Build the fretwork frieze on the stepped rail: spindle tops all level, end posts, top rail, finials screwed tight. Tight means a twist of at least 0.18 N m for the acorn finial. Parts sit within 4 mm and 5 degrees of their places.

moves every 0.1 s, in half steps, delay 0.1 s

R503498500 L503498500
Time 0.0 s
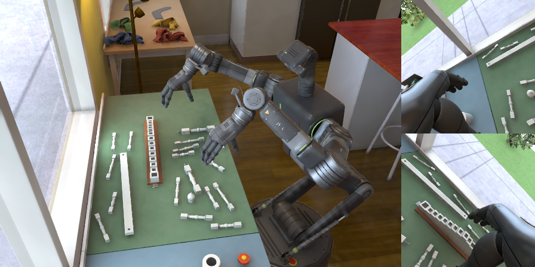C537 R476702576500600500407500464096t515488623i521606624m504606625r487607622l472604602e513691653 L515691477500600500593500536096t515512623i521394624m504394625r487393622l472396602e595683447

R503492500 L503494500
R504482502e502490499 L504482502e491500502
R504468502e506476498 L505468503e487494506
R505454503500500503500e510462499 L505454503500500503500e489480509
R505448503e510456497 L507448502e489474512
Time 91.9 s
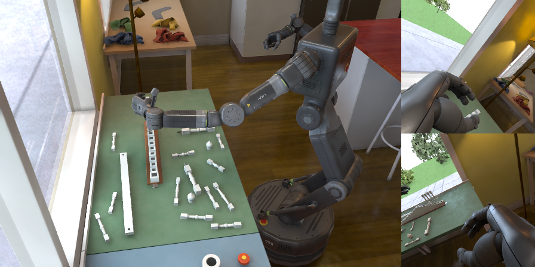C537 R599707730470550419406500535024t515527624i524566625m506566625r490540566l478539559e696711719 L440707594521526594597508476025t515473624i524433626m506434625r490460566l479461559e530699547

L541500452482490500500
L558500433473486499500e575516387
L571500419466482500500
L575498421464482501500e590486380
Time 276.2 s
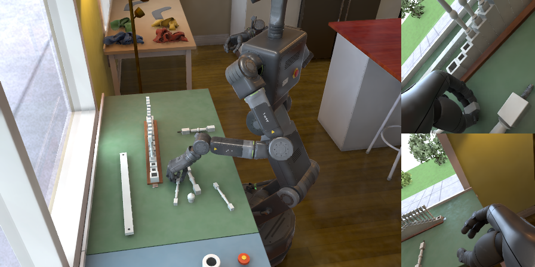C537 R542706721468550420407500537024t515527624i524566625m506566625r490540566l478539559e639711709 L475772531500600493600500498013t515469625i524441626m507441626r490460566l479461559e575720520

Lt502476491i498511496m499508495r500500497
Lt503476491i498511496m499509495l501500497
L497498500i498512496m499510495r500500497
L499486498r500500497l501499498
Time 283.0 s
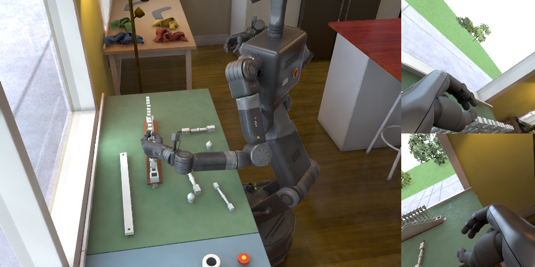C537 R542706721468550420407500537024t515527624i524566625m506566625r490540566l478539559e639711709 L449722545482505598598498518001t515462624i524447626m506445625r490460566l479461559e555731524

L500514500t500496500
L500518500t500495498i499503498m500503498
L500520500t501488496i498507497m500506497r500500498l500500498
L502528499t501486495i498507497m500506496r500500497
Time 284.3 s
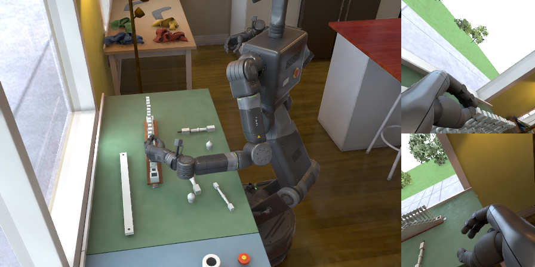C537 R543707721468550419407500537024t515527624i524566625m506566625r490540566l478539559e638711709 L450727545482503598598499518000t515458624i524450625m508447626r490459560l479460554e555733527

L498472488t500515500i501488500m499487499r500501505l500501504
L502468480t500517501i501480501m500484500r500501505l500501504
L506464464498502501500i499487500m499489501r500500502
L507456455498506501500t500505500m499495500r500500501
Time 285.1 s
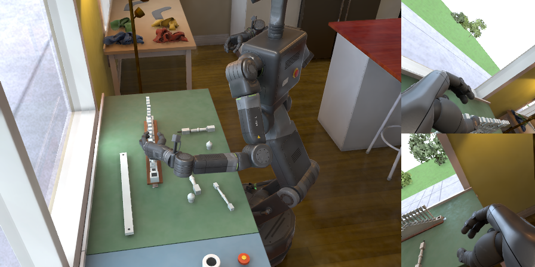C537 R542706721468550420407500537024t515527624i524566625m506566625r490540566l478539559e639711709 L452716535490508599600500510030t515475624i524431626m506431625r490460566l479461559e552727516

L495462475484538506500
L496464477485536507500
L497470481487530506500
L498478488491522505500
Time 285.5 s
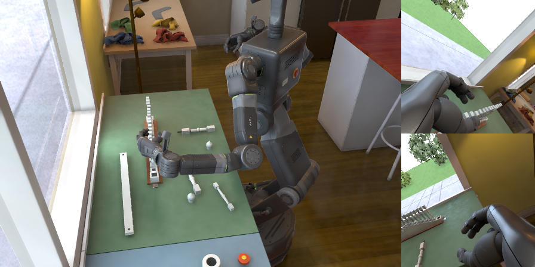C537 R542706721468550420407500537024t515527624i524566625m506566625r490540566l478539559e639711709 L452709530513518597599504486030t515475624i524431626m506431625r490460566l479461559e540719505

L499486493494512502500
L499494498
hold
hold
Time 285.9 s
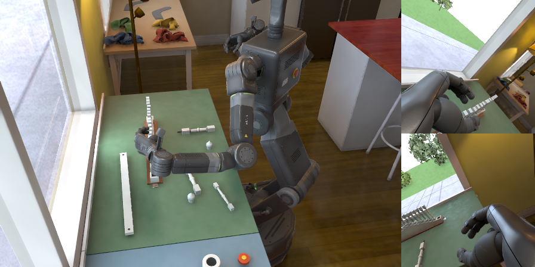C537 R542706721468550420407500537024t515527624i524566625m506566625r490540566l478539559e639711709 L453707528522523595597505476030t515475624i524431626m506431625r490460566l479461559e535715502

hold
hold
L500500503
L500500506
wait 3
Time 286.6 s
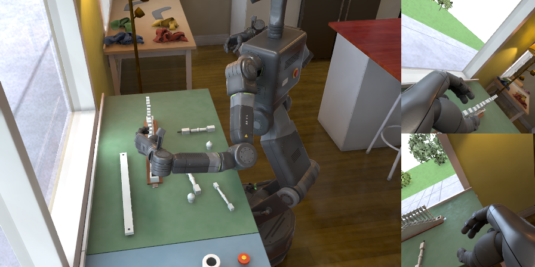C537 R542706721468550420407500537024t515527624i524566625m506566625r490540566l478539559e639711709 L453707528522523595597505476030t515475624i524431626m506431625r490460566l479461559e536716502

B500500501
B496501508
B489503520
B480505536
B472506550
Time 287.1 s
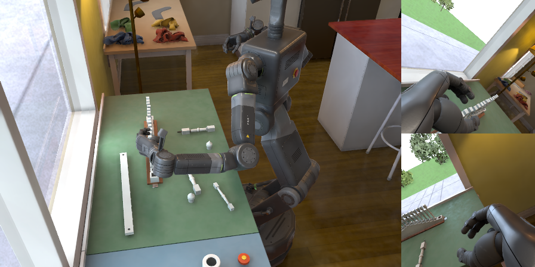C537 R540707719470550419406500535024t515527624i524566625m506566625r490540566l478539559e638711709 L455707525520523595597505478030t515475624i524431626m506431625r490460566l479461559e539716500

B465507563
L506498495 B461508570
B458509576
B457509578
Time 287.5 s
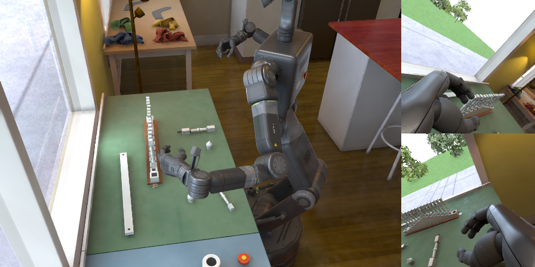C537 R532706702484550415402500519024t515527624i524566625m506566625r490540566l478539559e629711708 L480707496504523597600505494030t515475624i524431626m506431625r490460566l479461559e566716486

B458508576
B460508572
B465507564
B472506552
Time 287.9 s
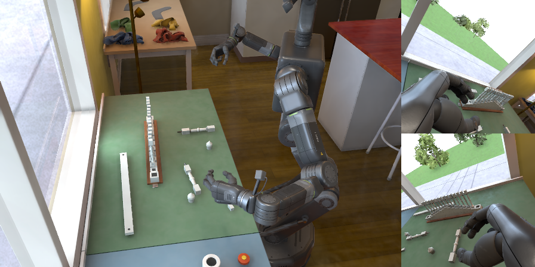C537 R525706678503550414400500497024t515527624i524566625m506566625r490540566l478539559e618711705 L519707466483523596599505516030t515475624i524431626m506431625r490460566l479461559e605716475

B479505539
B487503524
hold
hold
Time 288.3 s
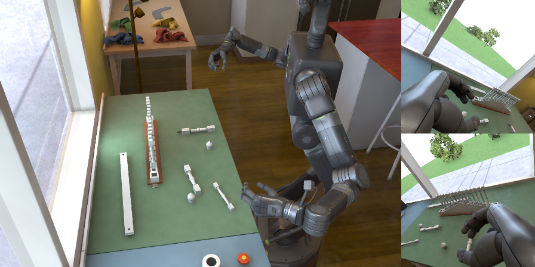C537 R523706664513550414401500485024t515527624i524566625m506566625r490540566l478539559e612711703 L542707453472523593596505528030t515475624i524431626m506431625r490460566l479461559e627716472

hold
hold
hold
L498504510496500498500t500499500i500501500m500501500
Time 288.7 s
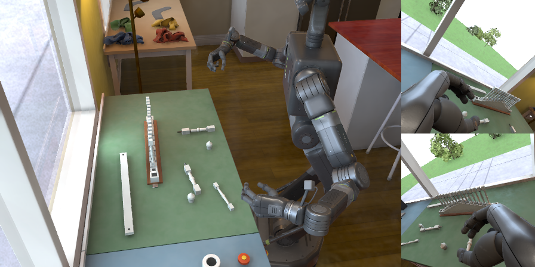C537 R522707665513550414401500485024t515527624i524566625m506566625r490540566l478539559e612711703 L541707454472523593596505528030t515475624i524431626m506431625r490460566l479461559e627716472

L489512525489498496500t500497500i500502500
L479526549479498491500t500493499i500505499m500503499r500500498l500500498
L472538569471496488500t500500501i500501500m500501500r499500500l501500500
L468546582464496486500t500502500i500499500l500500501
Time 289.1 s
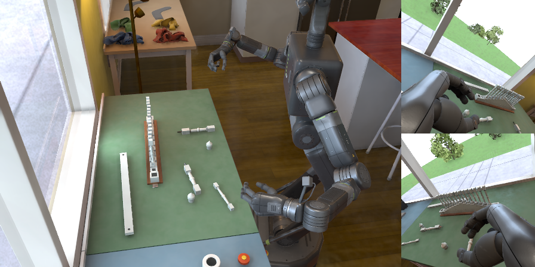C537 R523706664513550414401500485024t515527624i524566625m506566625r490540566l478539559e612711703 L541709457471529591596505528025t515472624i524433625m506432625r490460565l479461559e629716474

R497500503 L466546587461496485500r500500501
L467546585460496484500
L466546587460494484500t500501500
L466548584460494484500
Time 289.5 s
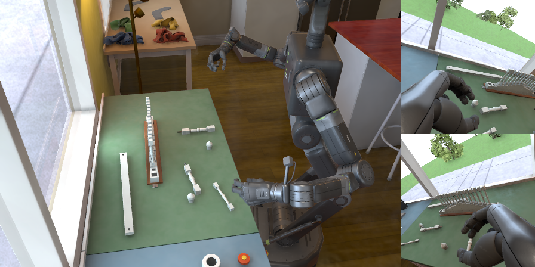C537 R523706665513550414401500485024t515527624i524566625m506566625r490540566l478539559e612711703 L535719472474552581595502530027t515474624i524432625m506432625r490460566l478461560e634718478

L468546582461494485500
L469544581462496483500
L469544581460496484500
L468542577460494484500
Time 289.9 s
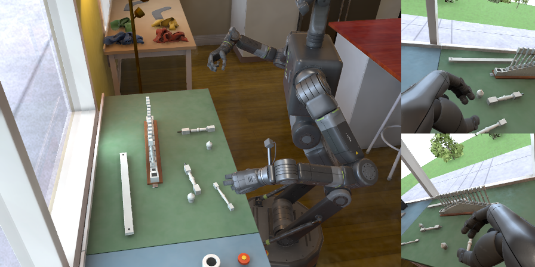C537 R523706665513550414401500485024t515527624i524566625m506566625r490540566l478539559e612711703 L529729487478573564594500533027t515475624i524432625m506432625r490460566l478461560e636716478

L468544577461494485500
L468542574461494485500
L470542573460496484500
L470540573459494485500
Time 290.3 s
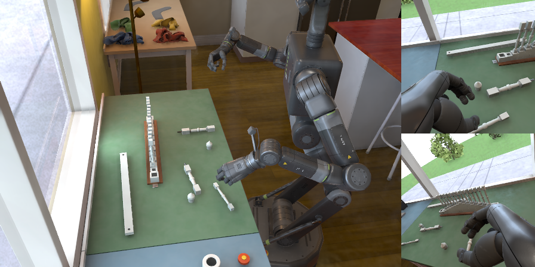C537 R523706665513550414401500485024t515527624i524566625m506566625r490540566l478539559e612711703 L524738501485589544593498536027t515475624i524432625m506432625r490460566l478461560e628719476

L470542573459494485500
L470544573459494485500
L471548571460496484500
L475560560463496484500
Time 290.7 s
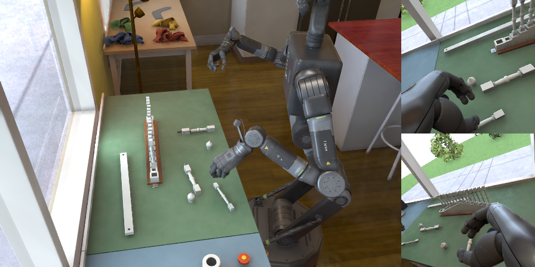C537 R523706665513550414401500485024t515527624i524566625m506566625r490540566l478539559e612711703 L519746514493598519592499540027t515475624i524432625m506432625r490460566l478461560e609726478

L482570544467496486500
L491564523475498489500
L496548508485500494500
L500526500493500498500
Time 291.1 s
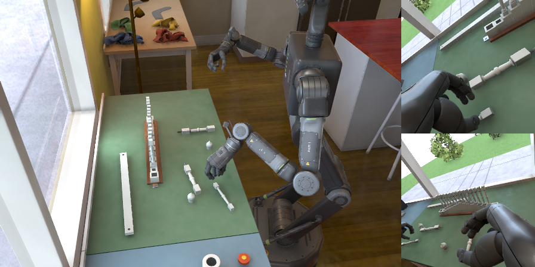C537 R523707665513550414401500485024t515527624i524566625m506566625r490540566l478539559e612711703 L515758522502600497591500542027t515475624i524432625m506432625r490460566l478461560e596733487

hold
hold
L499500498
hold
hold
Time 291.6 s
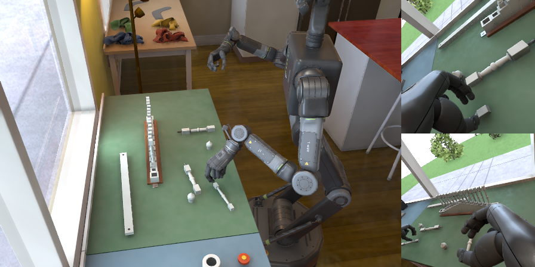C537 R523707665513550414401500485024t515527624i524566625m506566625r490540566l478539559e612711703 L515761522503600494591500542027t515475624i524432625m506432625r490460566l478461560e596734488

hold
L500498497
hold
hold
L499500498
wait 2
L499508498
L500516500
L503528503502502499500
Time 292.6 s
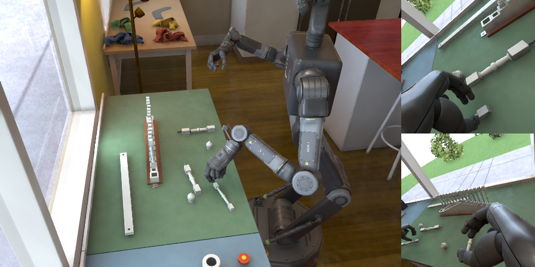C537 R523707665513550414401500485024t515527624i524566625m506566625r490540566l478539559e612711703 L515761522503600494591500542027t515475624i524432625m506432625r490460566l478461560e596734488

L501534504
L500536503
L498532501
L500526500
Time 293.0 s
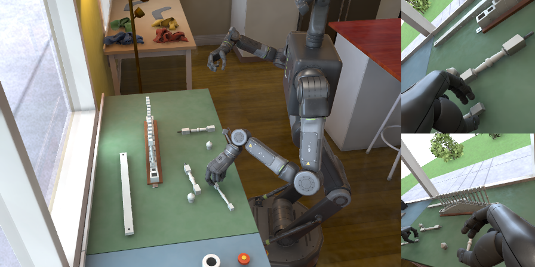C537 R523707665513550414401500485024t515527624i524566625m506566625r490540566l478539559e612711703 L516767523503600494591500542027t515475624i524432625m506432625r490460566l478461560e599734489

L500522500
hold
hold
hold
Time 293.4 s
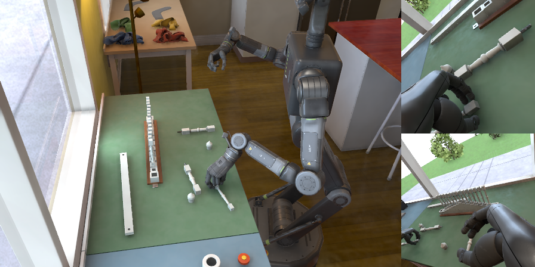C537 R523707665513550414401500485024t515527624i524566625m506566625r490540566l478539559e612711703 L516771523503600494591499542027t515475624i524432625m506432625r490460566l478461560e600734489

Lt500498500i500503500m500503500
Lt500496500i500505500m500505500
Lt500496500i500505500m500505500
Lt500496500i500505500m500505500
Lt500496500i500505500m500505500
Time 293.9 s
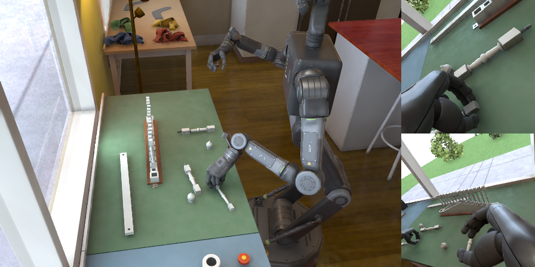C537 R523707665513550414401500485024t515527624i524566625m506566625r490540566l478539559e612711703 L516771523503600494591500542020t515471624i524437625m506437625r490460566l478461560e600734489

Li500505500m500505500
Lt500499500i500505500m500503500
Li500501500m500501500
Lt501490497i499504498m500504498r500500499l501500499
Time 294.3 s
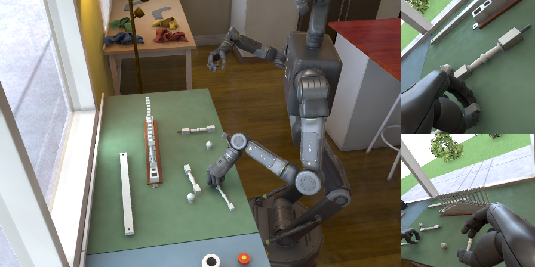C537 R523707665513550414401500485024t515527624i524566625m506566625r490540566l478539559e612711703 L516771523503600494591500542013t515469625i524442626m506441626r490460566l478461560e600734489

Lt502481494i498507497m499508496r500500497l501500497
L499498498t502477492i498510496m499510495
L497488497i498511496m499510495r500500497l501500497
L496470495m500511495r500500497
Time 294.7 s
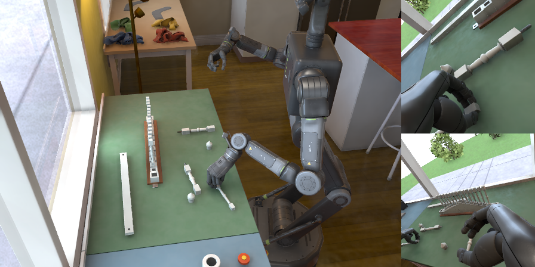C537 R523707665513550414401500485024t515527624i524566625m506566625r490540566l478539559e612711703 L516771523503600494591500542010t515467624i523442625m506442625r490460563l479461557e600734489

L488440492504500502500r500500497l500500498
L477418488511500504500r500500497l500500498e472490482
L462414480524502506500
L450422474533504508500t502478492r500499497l500499498
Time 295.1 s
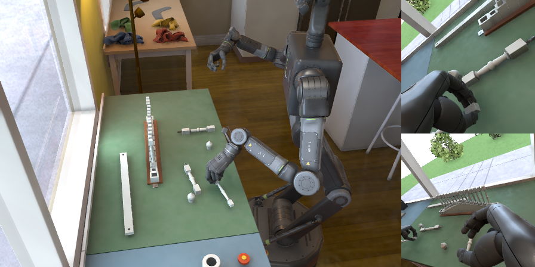C537 R523707665513550414401500485024t515527624i524566625m506566625r490540566l478539559e612711703 L514762522502600497591500542010t515467624i523442625m507442625r490460560l479460555e597734488

L441432471540506510500
L441436471542506512500
L441438471542506512500r499499499l500499498
L441438471542506512500
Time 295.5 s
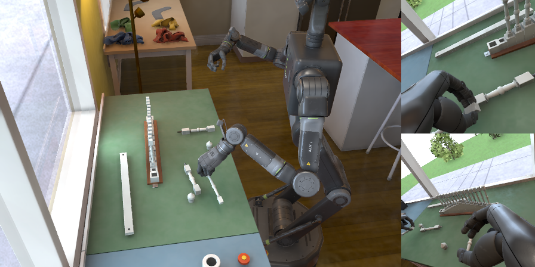C537 R523707665513550414401500485024t515527624i524566625m506566625r490540566l478539559e612711703 L504749518496598520592496538010t515467624i523442625m507442625r490459557l479460553e593730483

L441442474542506512500
L441444477542504512500r500498499
L439446481542504512500
L439450486540506513500
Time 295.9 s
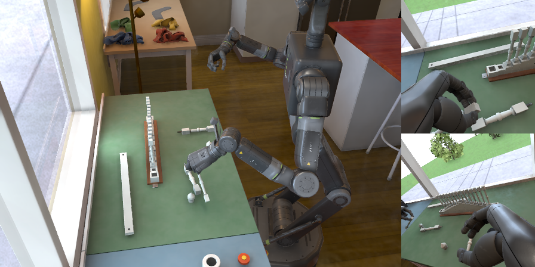C537 R523707665513550414401500485024t515527624i524566625m506566625r490540566l478539559e612711703 L493737514490589545594494533010t515467624i523442625m507442625r490458556l478459551e589728480

L438456495540506513500
L437462503540506513500
L435468510542504512500
L433474517542506512500
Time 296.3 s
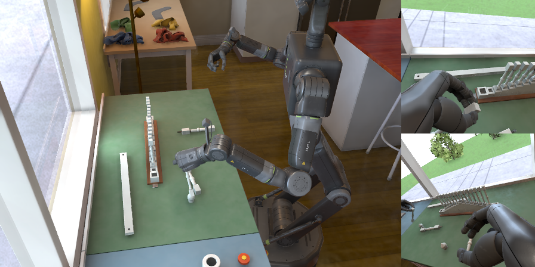C537 R523707665513550414401500485024t515527624i524566625m506566625r490540566l478539559e612711703 L481728514485573567596494528010t515467624i523442625m507442625r490457556l478459551e582728482

L433480526542506512500
L431484532540506513500
L431488540540504513500
L431492542542504512500
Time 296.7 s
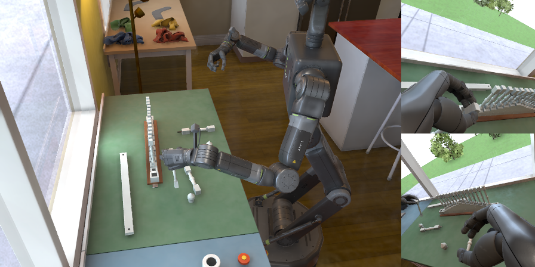C537 R522707665513550414401500485024t515527624i524566625m506566625r490540566l478539559e612711703 L469723519484551585597495522010t515467624i523442625m507442625r490457556l478459551e572729489

L431492545542504512500
L432496547542504512500
L440508550539504512500
L450526553535504510500
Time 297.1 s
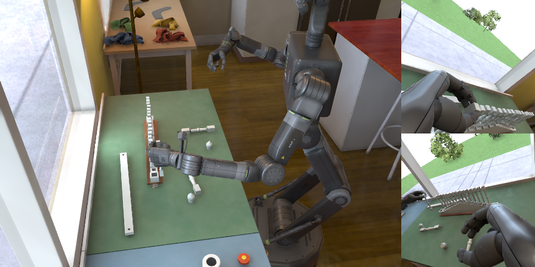C537 R522707665513550414401500485024t515527624i524566625m506566625r490540566l478539559e612711703 L455720527483525595598497518010t515467624i523442625m507442625r490457556l478459551e561729500

L469532544524504506500
L486530533514502504500
L497518515
hold
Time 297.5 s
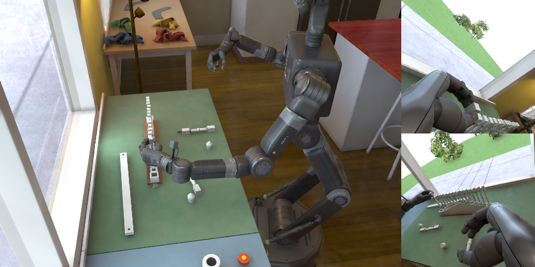C537 R522707665513550414401500485024t515527624i524566625m506566625r490540566l478539559e612711703 L448725536485508599599499515010t515467624i523442625m507442625r490457556l478459551e555729510

hold
hold
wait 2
L503496497
hold
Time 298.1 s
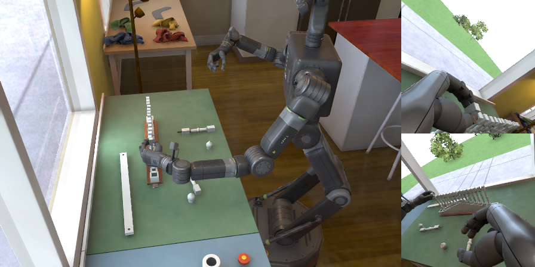C537 R522707665513550414401500485024t515527624i524566625m506566625r490540566l478539559e612711703 L448726537485507599599500515010t515467624i523442625m507442625r490457556l478459551e555729511

hold
hold
L502506499502498499500
L500514500
L500520500500498497500
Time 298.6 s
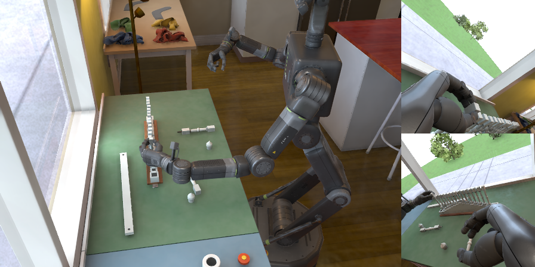C537 R522707665513550414401500485024t515527624i524566625m506566625r490540566l478539559e612711703 L449726537485507599599499515010t515467624i523442625m507442625r490457556l478459551e555729511

L500516500500498497500
L502514499
L502512499
hold
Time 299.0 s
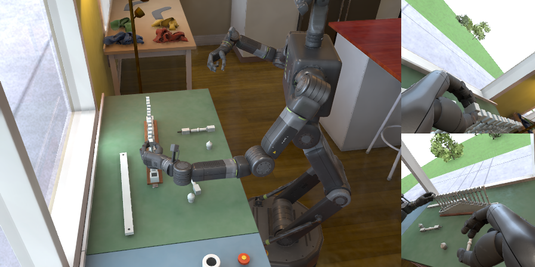C537 R522707665513550414401500485024t515527624i524566625m506566625r490540566l478539559e612711703 L448729537484507598599498516010t515467624i523442625m507442625r490457556l478459551e556730511

hold
hold
L500506500
L500510500
L500512500
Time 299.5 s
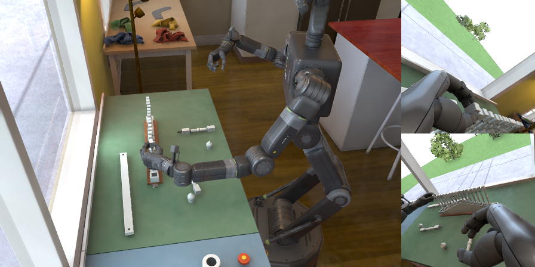C537 R522707665513550414401500485024t515527624i524566625m506566625r490540566l478539559e612711703 L448730537484507598599498517010t515467624i523442625m507442625r490457556l478459551e556730512

L500514497t501484494i499508497m499509496
L500510497t500494499i500503499m499503499
L502506499t499501500i500499500m500499500
Lt499501500i499499500m500499500
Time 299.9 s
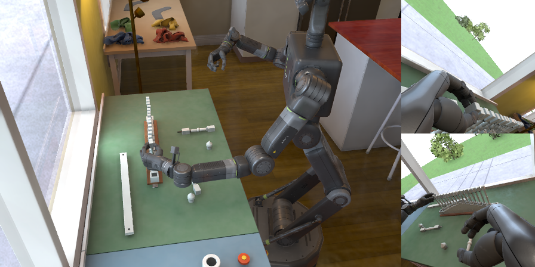C537 R523707665513550414401500485024t515527624i524566625m506566625r490540566l478539559e612711703 L448731537483506598599498517011t517467624i524442625m507441626r490457556l478459551e555730512

L500500500t499501500i499498500m500498500
L500490500t499502500i500498500m500498500
L502480499t499504500i500495500m500494500r500501501l500501501
L500466497i500495500r500501502l501502503
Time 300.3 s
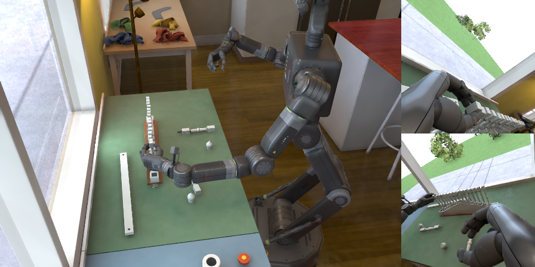C537 R522707665513550414401500485024t515527624i524566625m506566625r490540566l478539559e612711703 L448732537484507598599497517016t516470624i523439626m507439626r490457556l478459551e556730512

L500456497t500496500i500504500m499505500r500502510l501502509
L500458497t500494500i500505500m499506500r500502509
L502468499t500494500i500506500m500506500
L507480502t500495500i500506500m500506500
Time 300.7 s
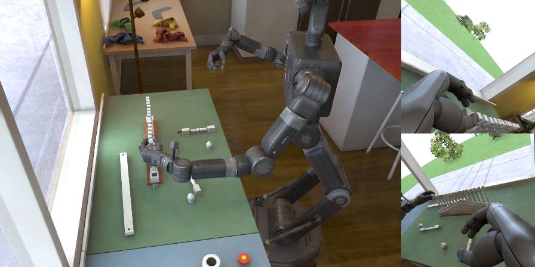C537 R522707665513550414401500485024t515527624i524566625m506566625r490540566l478539559e612711703 L448725537484507598599498517014t515469624i523440626m506440626r490460564l479461559e556730511

L511486504t500495500i500506500m500506500
L512496505t500495500i500507499m500507499
L510500505t500495500
L507506505t500495500
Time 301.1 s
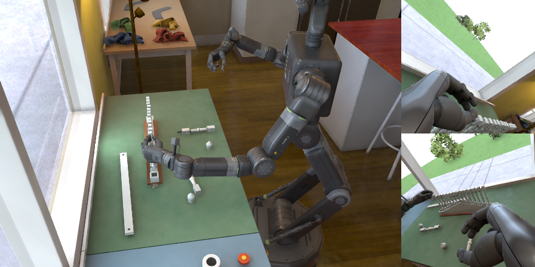C537 R522707665513550414401500485024t515527624i524566625m506566625r490540566l478539559e612711703 L450722538483507598599498517001t515463625i524447626m506447626r490460566l479461560e557730510

L504510502t500498499
L502514499t500491497i499505499m499505498r500500499l500500498
L502514496t501483493i498509497m499508496r500500497l500500497
L503518497t502483493m499508496l501500497
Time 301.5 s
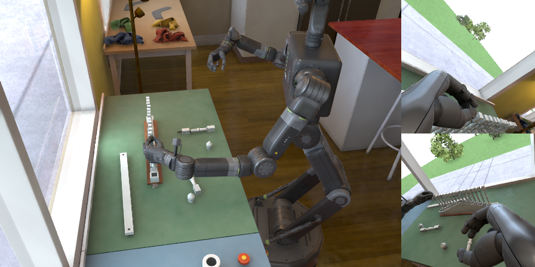C537 R522707665513550414401500485024t515527624i524566625m506566625r490540566l478539559e612711703 L450724539484507598599498517000t515459624i524449625m506450625r490460566l479461559e558731511

L505524496t501492497i499504498m500503498r500500497l501499497
L506532498t500499500i499501500m500501500r500500497
L505536496r500500497l500500498
L503536497499500496500t500498499r500499498l500499498
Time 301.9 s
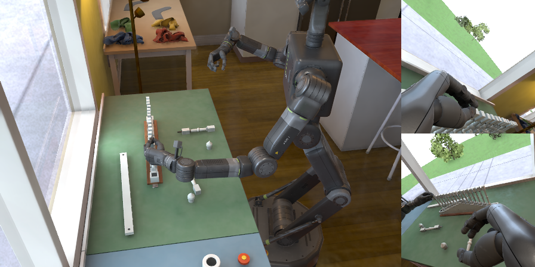C537 R523707665513550414401500485024t515527624i524566625m506566625r490540566l478539559e612711703 L451726538483506598599499517000t515458624i524450625m507450625r490460562l479460556e558731511

L500532497t500497499
L502532499r500499500l500500501
L500532500t500496499
Lr500500501
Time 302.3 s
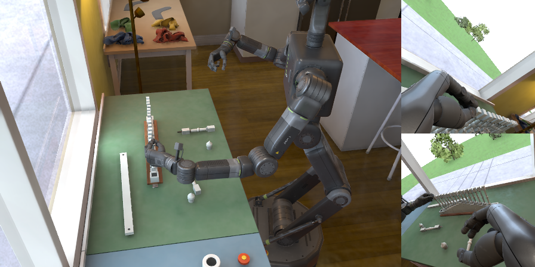C537 R523706665513550414401500485024t515527624i524566625m506566625r490540566l478539559e612711703 L452727538483505598599499517000t515459624i524450626m507449626r490459560l479459554e558731512

hold
Lt500497499
Lr500500501l500500501
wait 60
L500506497i500501499m499503498
